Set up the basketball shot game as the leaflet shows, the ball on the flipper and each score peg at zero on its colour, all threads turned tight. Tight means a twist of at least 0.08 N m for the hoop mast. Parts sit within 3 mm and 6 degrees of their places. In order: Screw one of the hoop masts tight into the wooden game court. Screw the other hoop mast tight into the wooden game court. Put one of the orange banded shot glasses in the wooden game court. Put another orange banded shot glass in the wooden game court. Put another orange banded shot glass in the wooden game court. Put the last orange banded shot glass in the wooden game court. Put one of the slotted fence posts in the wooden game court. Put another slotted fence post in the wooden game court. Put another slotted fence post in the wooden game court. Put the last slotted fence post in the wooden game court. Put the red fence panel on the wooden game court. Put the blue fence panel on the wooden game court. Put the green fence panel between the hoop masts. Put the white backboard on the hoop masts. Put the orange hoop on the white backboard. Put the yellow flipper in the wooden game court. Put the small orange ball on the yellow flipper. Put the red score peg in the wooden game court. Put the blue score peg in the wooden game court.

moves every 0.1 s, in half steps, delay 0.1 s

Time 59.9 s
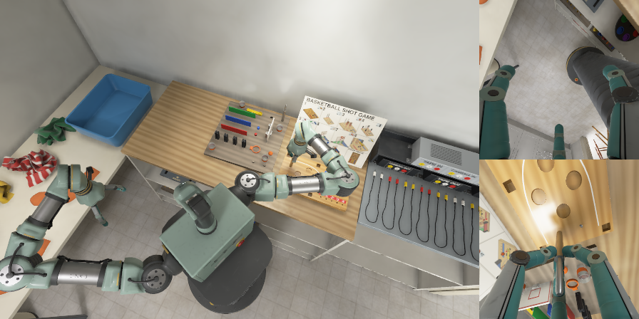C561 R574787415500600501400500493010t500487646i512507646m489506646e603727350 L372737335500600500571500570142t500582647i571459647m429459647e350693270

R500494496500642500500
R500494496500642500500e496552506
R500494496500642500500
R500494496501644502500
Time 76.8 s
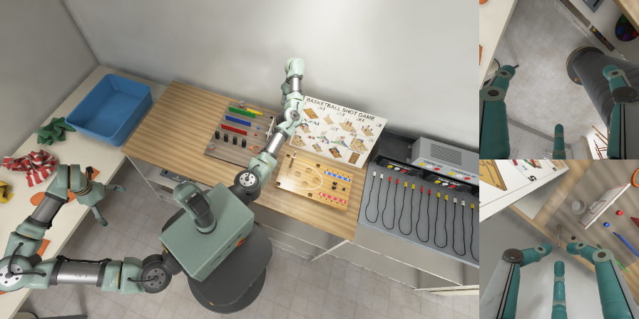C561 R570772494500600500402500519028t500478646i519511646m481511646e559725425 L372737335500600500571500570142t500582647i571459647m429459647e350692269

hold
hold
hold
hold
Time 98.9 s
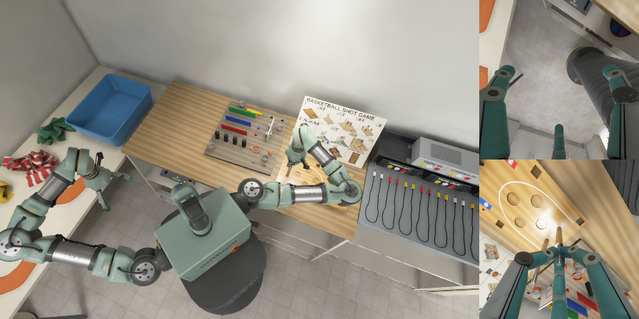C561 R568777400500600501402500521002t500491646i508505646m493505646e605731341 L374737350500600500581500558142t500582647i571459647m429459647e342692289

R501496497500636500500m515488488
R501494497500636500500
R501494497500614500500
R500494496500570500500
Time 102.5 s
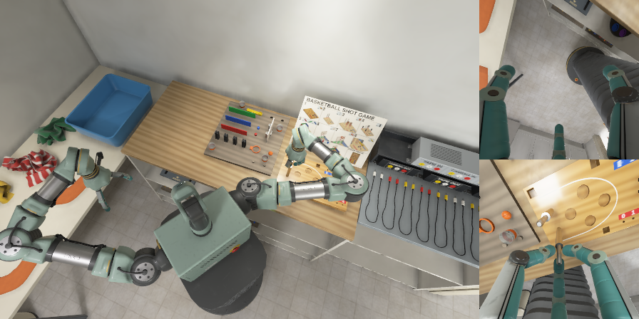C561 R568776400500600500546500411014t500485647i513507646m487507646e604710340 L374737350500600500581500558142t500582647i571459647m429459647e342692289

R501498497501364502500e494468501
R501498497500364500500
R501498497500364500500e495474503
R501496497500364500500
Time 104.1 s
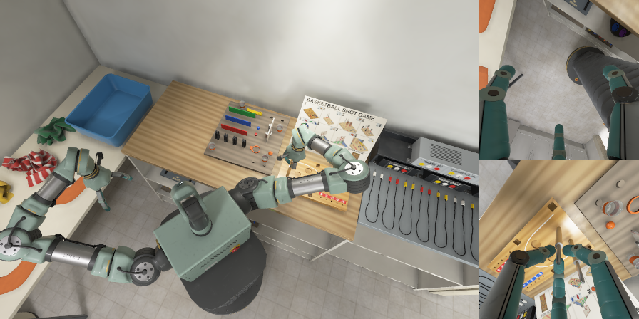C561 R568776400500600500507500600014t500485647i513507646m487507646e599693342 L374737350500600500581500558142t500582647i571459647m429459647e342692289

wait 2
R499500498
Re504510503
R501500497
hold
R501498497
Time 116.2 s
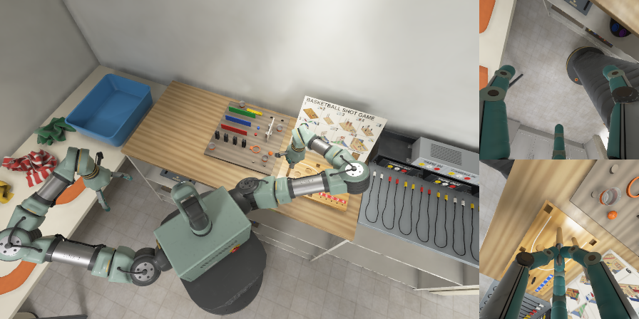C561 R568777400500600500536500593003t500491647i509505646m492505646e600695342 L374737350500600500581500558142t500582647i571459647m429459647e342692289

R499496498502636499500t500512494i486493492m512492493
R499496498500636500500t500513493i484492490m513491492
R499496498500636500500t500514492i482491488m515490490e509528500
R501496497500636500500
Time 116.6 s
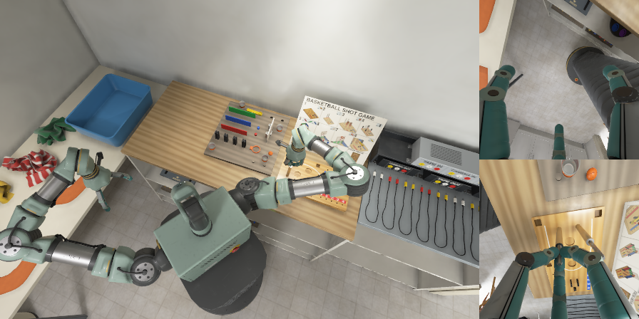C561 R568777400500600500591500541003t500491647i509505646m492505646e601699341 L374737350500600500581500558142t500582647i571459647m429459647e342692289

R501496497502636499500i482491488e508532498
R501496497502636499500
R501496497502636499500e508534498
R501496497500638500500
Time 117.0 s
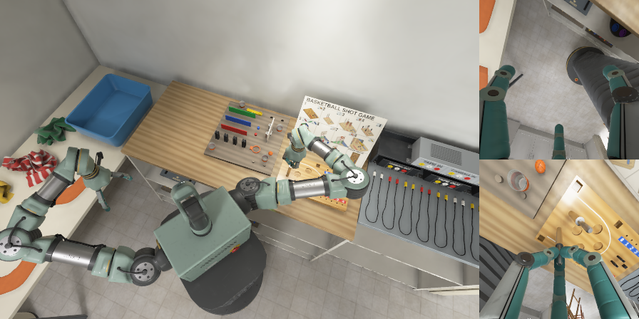C561 R568777400500600500593500464002t500491646i508505646m492505646e603704340 L374737350500600500581500558142t500582647i571459647m429459647e342692289

R501496497500638500500e509538500
R501496497500636500500
R501496497500636500500
R501496497500636500500t500514492i482492489m514490490e506540504
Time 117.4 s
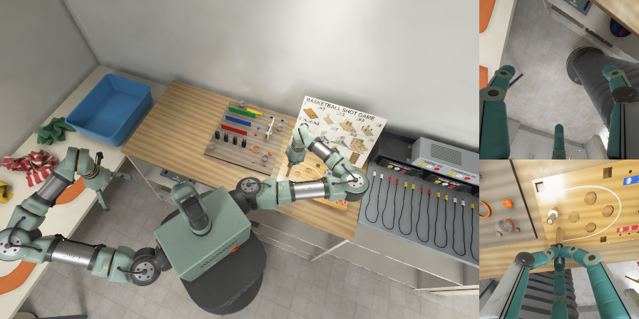C561 R568777400500600500530500405002t500491646i508505646m492505646e604712340 L374737350500600500581500558142t500582647i571459647m429459647e342692289

R501496497500636500500
R501496497500636500500
R501496497500636500500e502536508
R501496497500636500500
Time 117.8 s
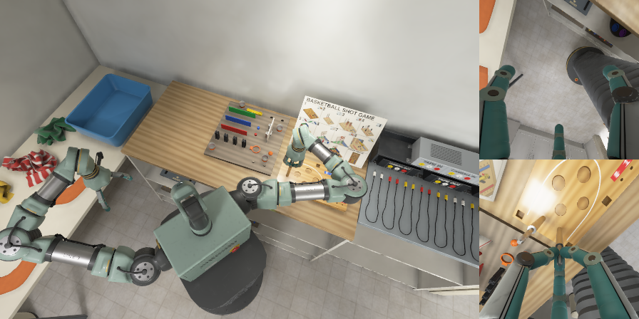C561 R568777400499600500462500408002t500492646i508505646m492505646e605717340 L374737350500600500581500558142t500582647i571459647m429459647e342692289

R500496496500636500500e503544505
R500494496500636500500
R498494496500636500500e501544511 Le501498502
R498494496500636500500
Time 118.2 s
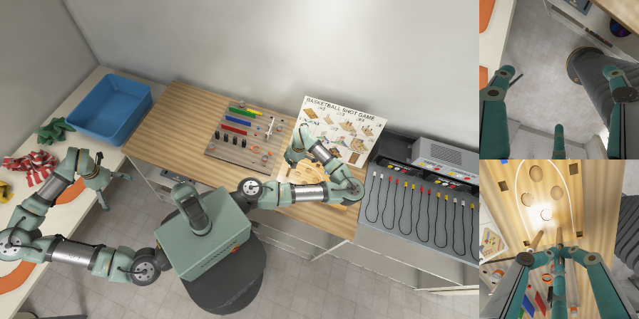C561 R568777400500600500407500463002t500492646i508505646m492505646e605724340 L374737350500600500581500558142t500582647i571459647m429459647e342692289

R498496496500636500500e499544512
R499496498500636500500i481492488
R499494498500636500500e496544518
R499494498500636500500
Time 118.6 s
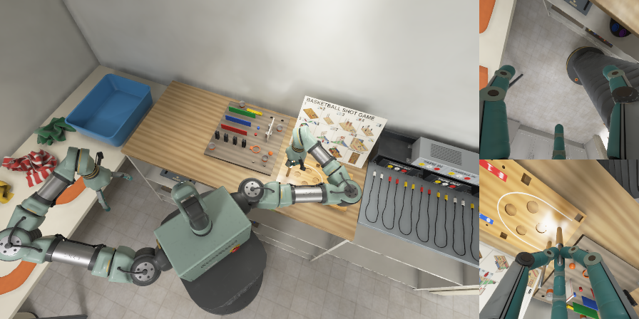C561 R568777400500600500413500549002t500492646i508506646m492505646e605733342 L374737350500600500581500558142t500582647i571459647m429459647e342692289

R499494498500636500500
R499494498500628500500
R499494498500592500500e497530513
R499494498500550500500
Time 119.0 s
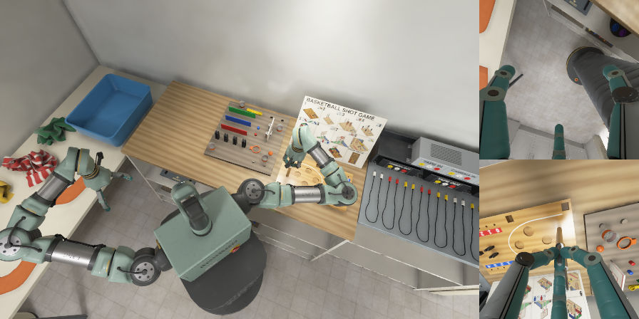C561 R568777400500600500463500593002t500492646i508506646m492505646e605738343 L374737350500600500581500558142t500582647i571459647m429459647e342692289

hold
Ri483493489m512491492
Ri481492488m513490491
Rt500511494i485494491m510493493
Rt500504498i495498497m504497498
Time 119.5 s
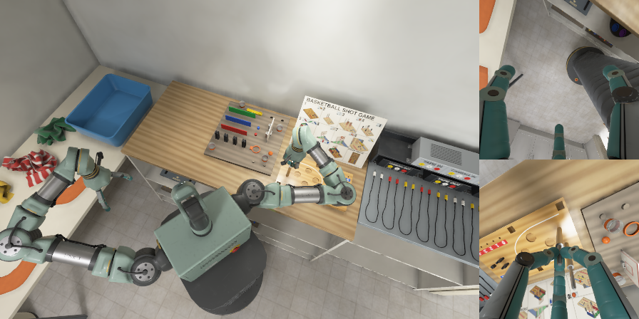C561 R568777400500600500476500597002t500492646i508506646m492505646e604740344 L374737350500600500581500558142t500582647i571459647m429459647e342692289

R499494498500490500500t500499500i501500500m499500500
R499494498500452500500t500498500i502501500m498501500
R499496498500408500500t500497500i502502500m497502500
R500496496500376500500t500497499i503502499m497502499e504460491
R500498496500362500500i502502500
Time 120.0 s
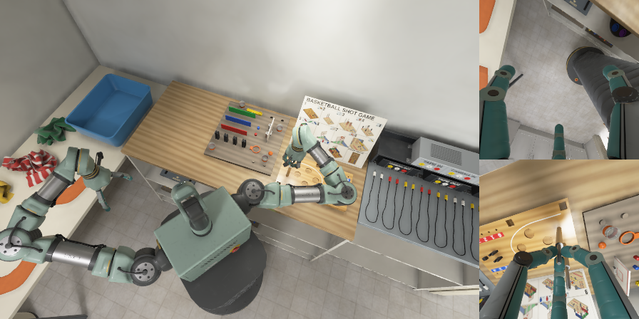C561 R568777400500600500455500589008t500488647i510507647m490506646e605738344 L374737350500600500581500558142t500582647i571459647m429459647e342692289

R500498496500360500500t500498500i502501500m499501500
R500498496500358500500t500498500m499500500e502456495
R500498496500358500500m499500501
R499496498501358502500t500499500m499500501
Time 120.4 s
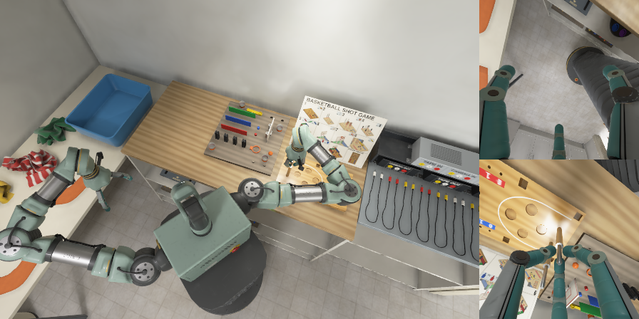C561 R568777400500600500402500519013t500485646i512508646m488508646e605728342 L374737350500600500581500558142t500582647i571459647m429459647e342692289

R499498498501358502500i501500500e498454496
R499496498501360502500
R500498496500360500500e497460499
R500496496500358500500
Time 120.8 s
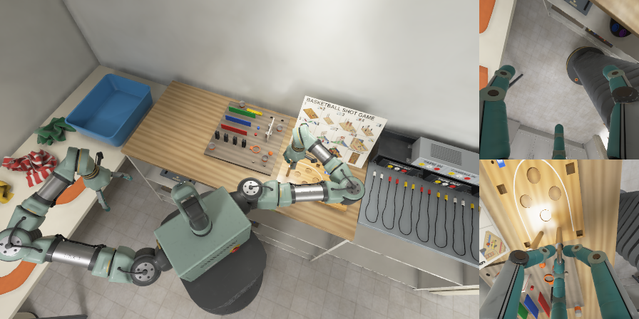C561 R568777400500600500420500441015t500485646i513508646m487508647e605721340 L374737350500600500581500558142t500582647i571459647m429459647e342692289

R501496497502358499500e497464499
R501498497500358500500
R501498497500358500500
R500498496500358500500e493460504
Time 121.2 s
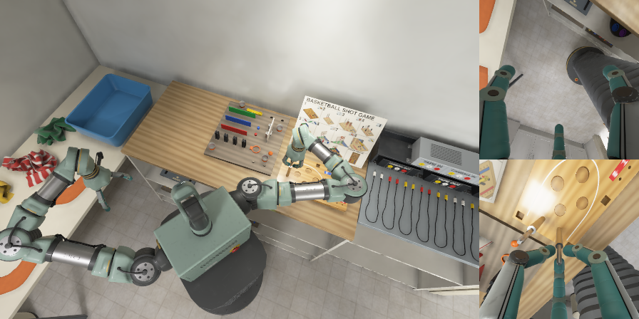C561 R568777400500600500479500402015t500485646i513508646m487508647e605716340 L374737350500600500581500558142t500582647i571459647m429459647e342692289

R499498498501358502500
R498496496501358502500e494470501
R499496498500358500500
R501496497502358499500e493470504
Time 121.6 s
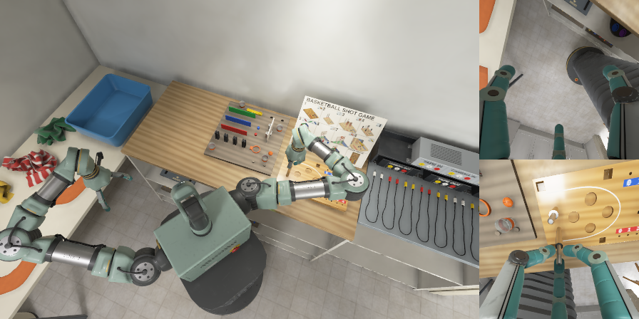C561 R568777400500600499558500419015t500485646i513508646m487508647e604709340 L374737350500600500581500558142t500582647i571459647m429459647e342692289

R501498497500360500500
R501498497501360502500e491470505
R500498496500358500500
R500496496500358500500e493474504
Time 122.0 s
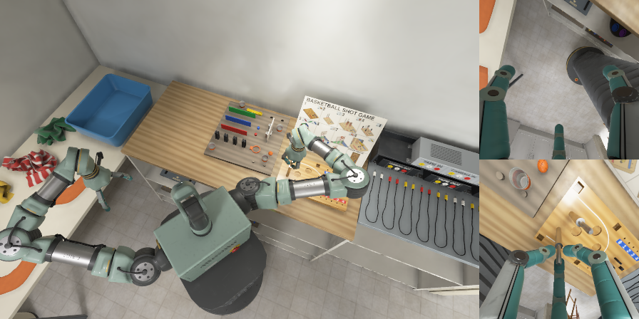C561 R568777400500600500600500498015t500485646i513508646m487508647e602701341 L374737350500600500581500558142t500582647i571459647m429459647e342692289

R498496496500358500500
R499496498500358500500
R501498497500358500500e490474507
R501498497500366500500
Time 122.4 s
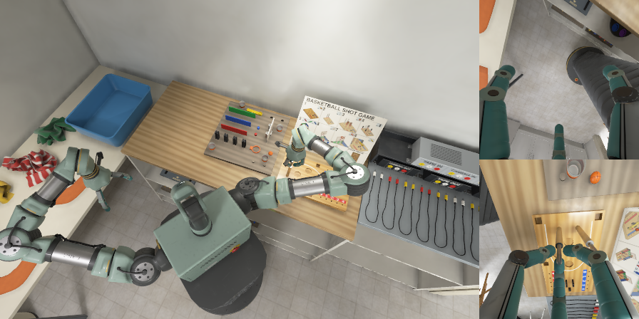C561 R568777400501600500569500572015t500485646i513508646m487508647e600696341 L374737350500600500581500558142t500582647i571459647m429459647e342692289

R501498497500404500500
hold
R499496498500484500500
hold
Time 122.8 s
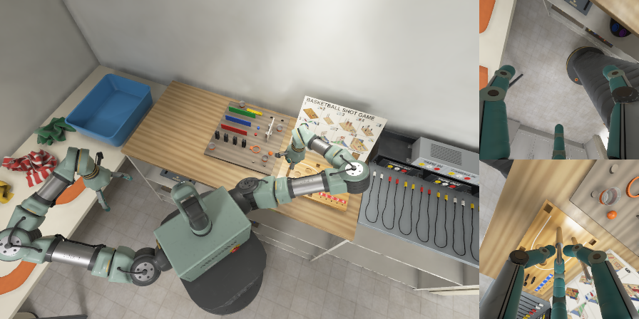C561 R568777400501600500524500597015t500485646i513508646m487508647e600694342 L374737350500600500581500558142t500582647i571459647m429459647e342692289

hold
Rt500504500i497498500m504498500
R500498496i496498500m504497500
Rt500505500i496498500m505497500
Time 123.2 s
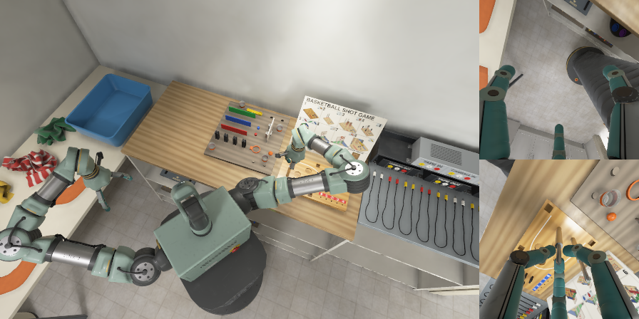C561 R568777400501600500523500597012t500486646i512508646m488507647e600694342 L374737350500600500581500558142t500582647i571459647m429459647e342692289

Rt500505500i496497500m505497500
Ri496497500m505497500
Rt500501500i499499500m502499499
Rt500505496i493496495m508495494
Rt500511493i486492490m515491489
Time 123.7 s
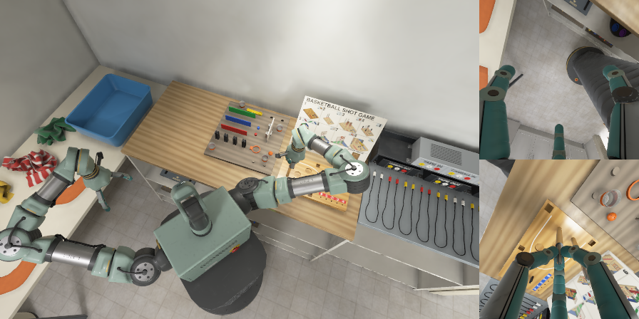C561 R568777400501600500523500597005t500490647i510506647m491505648e600694342 L374737350500600500581500558142t500582647i571459647m429459647e342692289

R499498498500508500500t500514492i483490488m519489487
R499496498500544500500m518490488e505514502
R499496498500588500500t500511494i486492491m515491490
R499496498501622502500t500508496i489494494m512493493
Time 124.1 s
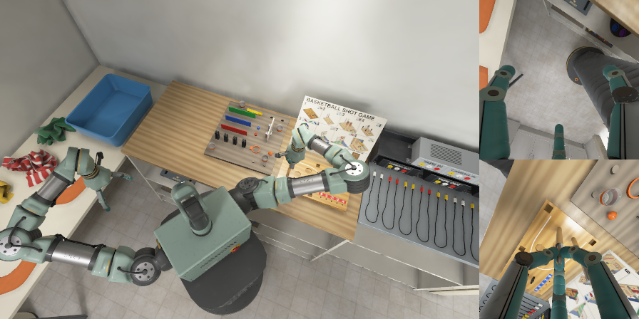C561 R568777400501600500529500596002t500491646i509505646m493505646e600695342 L374737350500600500581500558142t500582647i571459647m429459647e342692289

R499496498500636500500e509526500
R499496498502638499500t500510495i487494492m513491491
R499496498502638499500t500512494i484493490m514489490
R499496498502638499500t500513493i483492489m516488488e508528498
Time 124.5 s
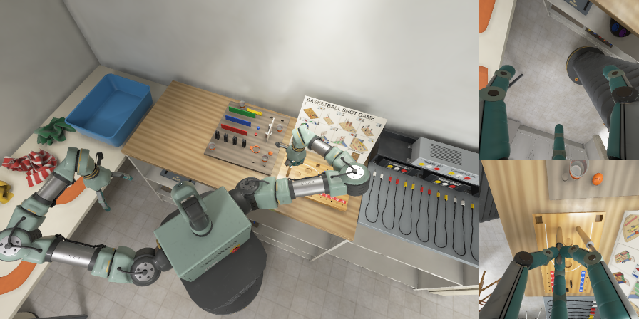C561 R568777400500600500591500542003t500491646i509504646m493505646e602700341 L374737350500600500581500558142t500582647i571459647m429459647e342692289

R499496498500638500500
R501496497500640500500e509536500
R501496497500640500500
R501496497502640499500e508538498
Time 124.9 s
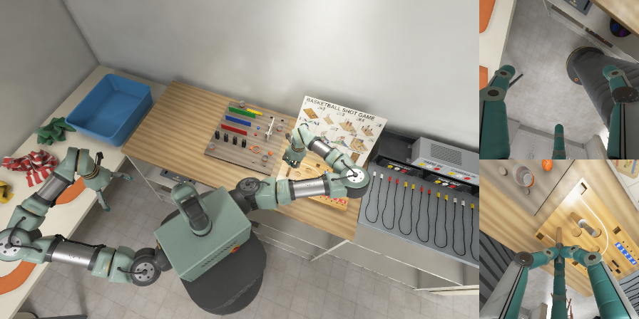C561 R568777400500600500596500473002t500491646i509504646m493505646e603704341 L374737350500600500581500558142t500582647i571459647m429459647e342692289

R501496497502638499500
R501496497502638499500e507538501
R501496497500638500500
R501496497500638500500e506538504
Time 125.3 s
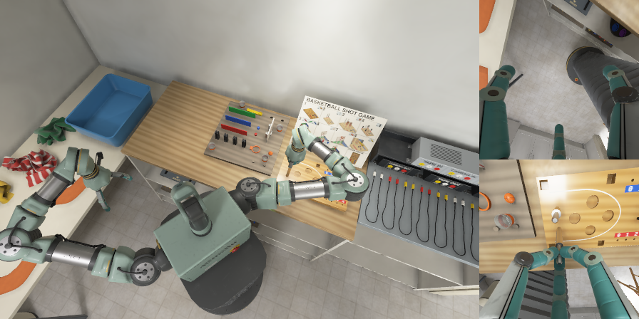C561 R568777400500600500547500412002t500491646i509504646m493505646e604710340 L374737350500600500581500558142t500582647i571459647m429459647e342692289

R501496497500638500500
R501496497500640500500i483493490e504542507
R501496497500640500500
R501496497500640500500e504540507
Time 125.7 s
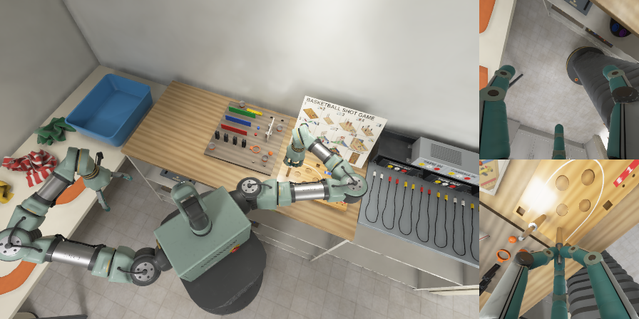C561 R568777400500600500459500409002t500491646i509505646m493505646e605718340 L374737350500600500581500558142t500582647i571459647m429459647e342692289

R501496497500638500500
R501496497500638500500e503544510
R500496496500638500500i482493489m515487489
R500494496500638500500
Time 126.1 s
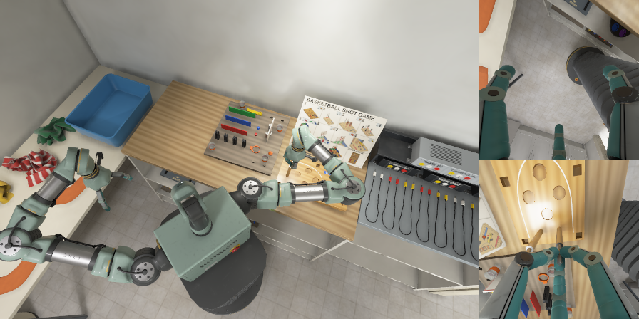C561 R568777400500600500406500467002t500491646i509505646m493505646e605725341 L374737350500600500581500558142t500582647i571459647m429459647e342692289

R500496496500638500500e500544509
R500494496500638500500
R499496498500638500500e498548514
R499494498500638500500
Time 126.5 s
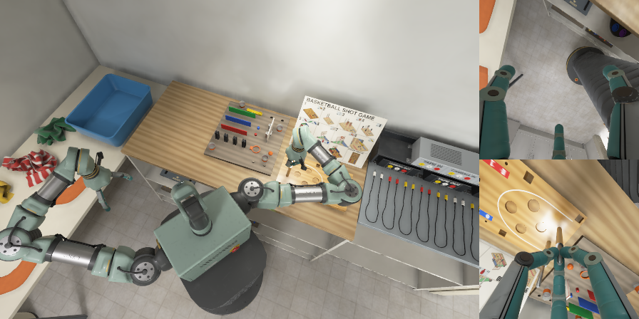C561 R568777400500600500407500536002t500491646i508505646m492505647e605731341 L374737350500600500581500558142t500582647i571459647m429459647e342692289

R499496498500632500500
R500496496500594500500e494530514
R498494496500550500500
Rt500510494i485494491m513490490
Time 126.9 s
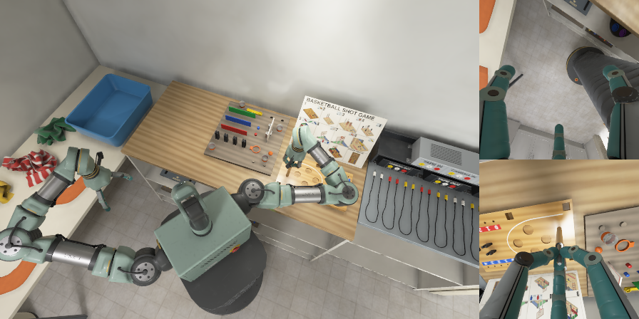C561 R568777400500600500457500590002t500491646i508505646m492504647e605737343 L374737350500600500581500558142t500582647i571459647m429459647e342692289

Rt500508495i487496493m511491492
hold
Rt500509495
hold
hold
R500492496
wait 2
Rt500510495i487495492
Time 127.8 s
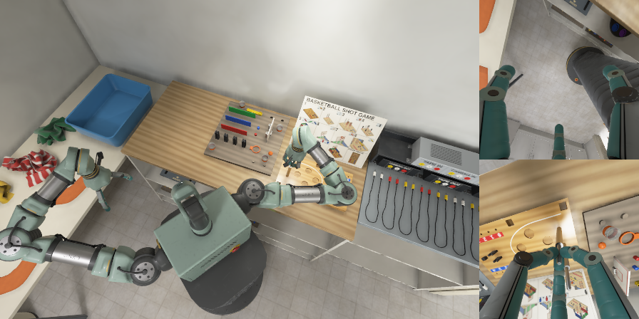C561 R568777400500600500462500593003t500490646i509505646m492504647e605739343 L374737350500600500581500558142t500582647i571459647m429459647e342692289

Rt500511494i485494491m513489491
Rt500513493i483493489m515489489
Rt500506497i491496495m508494495
Rt500499500i500500501m501500500
R498492496500476500500t500498500i501501500m499501500
R498492496500432500500t500497500i502502500m497501500
R500494496500392500500t500496500i503502499m497501499
R501496497500370500500t500493500i506503499m493504499e503458496
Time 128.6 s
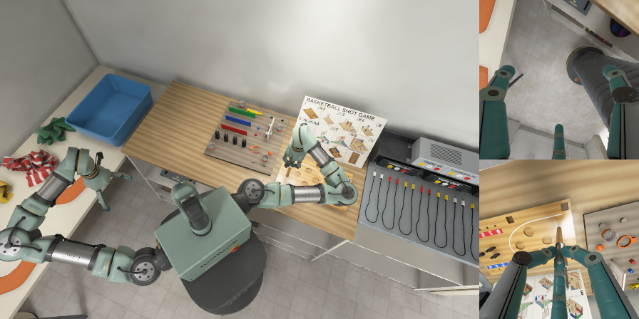C561 R568777400500600500451500587007t500488646i510506647m490506647e605737343 L374737350500600500581500558142t500582647i571459647m429459647e342692289

R501498497500364500500i505503500
R499498498500362500500m495503500
R499498498500360500500e503458496
R499498498500360500500i501500500
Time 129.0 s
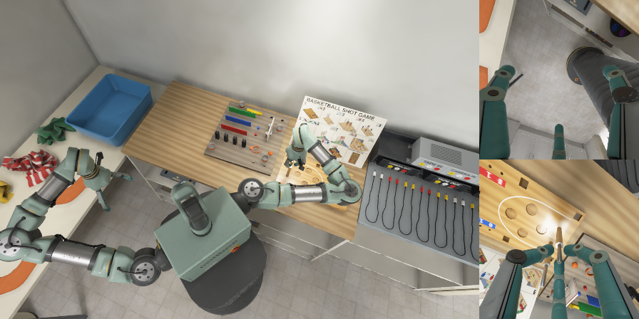C561 R568776400500600500404500528020t500482646i515509646m484509646e605729342 L374737350500600500581500558142t500582647i571459647m429459647e342692289

R499498498502360499500
R501498497502362499500e500456491
R500508496500386500500
R500530496500428500500
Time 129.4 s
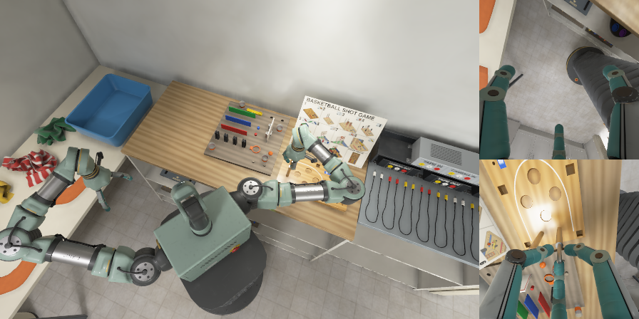C561 R568777400500600500414500449021t500482646i516509646m484510646e605722341 L374737350500600500581500558142t500582647i571459647m429459647e342692289

R500548496
R499556498
R499544498e503524501
R499524498e503520501
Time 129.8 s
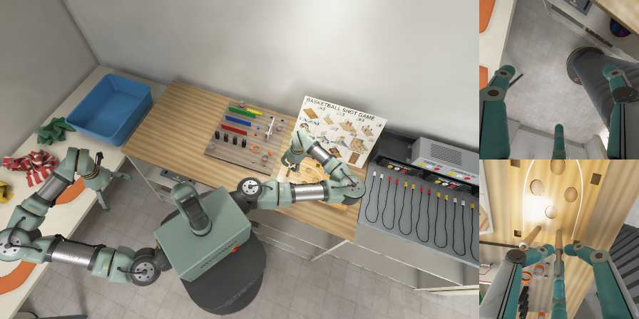C561 R568783400500600500434500425021t500482646i516509646m484510646e605721340 L374737350500600500581500558142t500582647i571459647m429459647e342692289

Re501514502
hold
hold
hold
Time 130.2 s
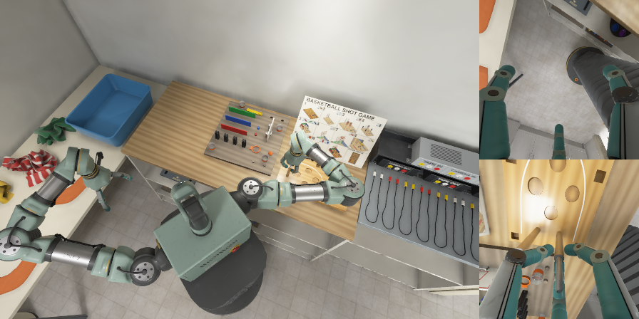C561 R568787400500600500434500425021t500482646i516509646m484510646e605724340 L374737350500600500581500558142t500582647i571459647m429459647e342691289

hold
hold
R501500497
hold
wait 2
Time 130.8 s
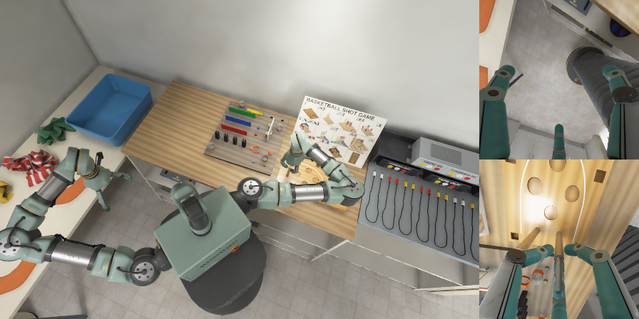C561 R568787400500600500434500425021t500482646i516509646m484510646e605724341 L374737350500600500581500558142t500582647i571459647m429459647e342692289

Rt500503500i497499500m503498500
Rt500504500i497498500m504498500
Ri497498500
Rt500504500i497498500m504497500
Rt500504500i496498500m504497500
Rt500499500i499499500m500500499
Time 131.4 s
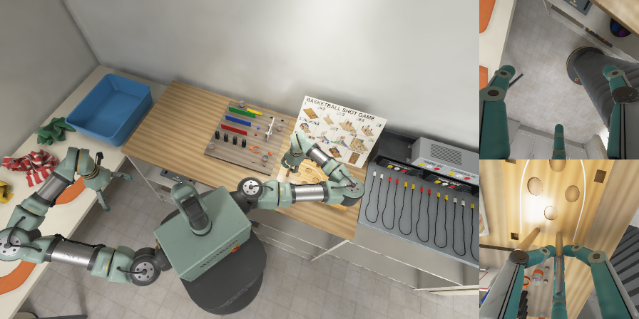C561 R568787400500600500434500425014t500486646i513507646m487508647e605724340 L374737350500600500581500558142t500582647i571459647m429459647e342692289

Rt500510495i486492492m514492491
Rt500521487i474485480m527484479
Rt500526483i470483474m532482474
Rt500520488i476486482m526485481
R499496498500506500500
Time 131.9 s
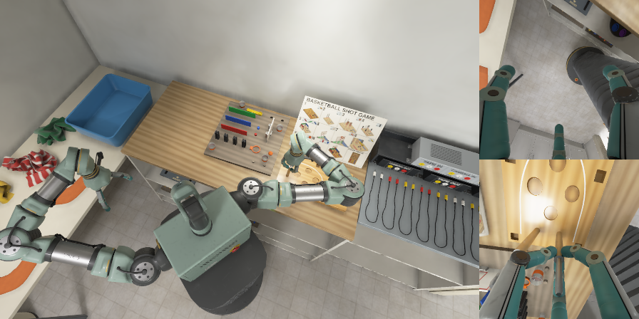C561 R568787400500600500434500425009t500488645i511506645m489507646e605724340 L374737350500600500581500558142t500582647i571459647m429459647e342692289

R499494498500534500500
R501496497500566500500
R501496497501592502500
R501496497500602500500e499536503
